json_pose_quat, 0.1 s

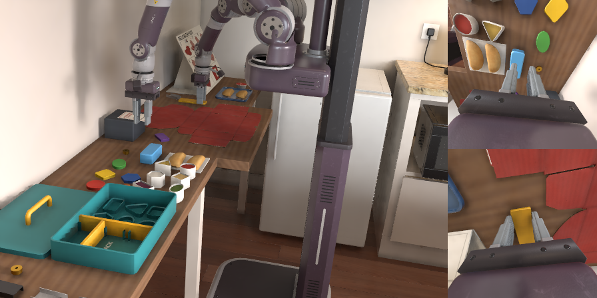R 431 -528 19, 0 -1 -100, -2 100 -1, 39. L 442 191 146, 0 0 -100, 100 -1 0, 24. Base. Camera -91 1649 669, 17 -92 -37, -98 -21 6
{"right": {"position": [0.431, -0.528, 0.019], "rotation": [0.001, 0.010, -1.000, 0.006], "gripper": 0.039}, "left": {"position": [0.442, 0.191, 0.146], "rotation": [0.002, -0.711, -0.703, -0.001], "gripper": 0.024}, "base": [0.000, 0.000, 0.000]}

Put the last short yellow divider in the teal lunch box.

{"right": {"position": [0.431, -0.527, 0.048], "rotation": [0.001, 0.009, -1.000, 0.004], "gripper": 0.029}, "left": {"rotation": [0.002, -0.711, -0.703, 0.000]}}
